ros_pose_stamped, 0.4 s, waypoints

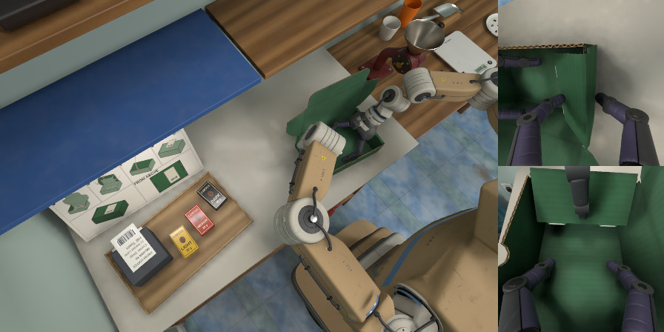R 471 -35 868, 9 62 -78, 99 -13 1, 80, tips 0 -49 146, 0 48 147. L 483 67 900, 10 -29 -95, 12 95 -28, 46, tips 0 31 146, 0 -32 147. Base. Camera 249 485 1874, 31 -22 -93, -57 -82 0
right_pose: {position: {x: 0.4714, y: -0.0346, z: 0.8678}, orientation: {x: -0.708, y: -0.624, z: -0.251, w: 0.216}}
right_gripper: {position: 0.0800}
right_thumb: {thumb_x: 0.0000, thumb_y: -0.0485, thumb_z: 0.1463}
right_index: {index_x: 0.0000, index_y: 0.0481, index_z: 0.1470}
left_pose: {position: {x: 0.4828, y: 0.0669, z: 0.8999}, orientation: {x: 0.051, y: 0.986, z: -0.145, w: 0.058}}
left_gripper: {position: 0.0463}
left_thumb: {thumb_x: 0.0000, thumb_y: 0.0305, thumb_z: 0.1459}
left_index: {index_x: 0.0000, index_y: -0.0324, index_z: 0.1469}
base: {forward: 0.0000, left: 0.0000, turn_left: 0.000}

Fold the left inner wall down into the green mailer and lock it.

right_pose: {position: {x: 0.4705, y: -0.0358, z: 0.8561}, orientation: {x: -0.711, y: -0.625, z: -0.242, w: 0.214}}
right_gripper: {position: 0.0650}
right_thumb: {thumb_x: 0.0000, thumb_y: -0.0443, thumb_z: 0.1465}
right_index: {index_x: 0.0000, index_y: 0.0482, index_z: 0.1481}
left_pose: {position: {x: 0.4830, y: 0.0672, z: 0.8951}, orientation: {x: 0.053, y: 0.988, z: -0.130, w: 0.059}}
left_gripper: {position: 0.0398}
left_thumb: {thumb_x: 0.0000, thumb_y: 0.0255, thumb_z: 0.1459}
left_index: {index_x: 0.0000, index_y: -0.0302, index_z: 0.1470}
base: {forward: 0.0001, left: -0.0001, turn_left: 0.000}
